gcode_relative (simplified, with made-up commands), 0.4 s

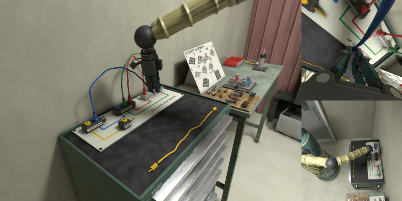R 890 -262 138, 1 -22 -98, 37 -90 21, 12. Base. Camera 427 380 486, 53 -71 -47, -81 -59 -3

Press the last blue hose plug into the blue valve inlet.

G91 G1 X42.7 Y61.0 Z4.7 A13.3 B-19.0 C-16.7 S0.0
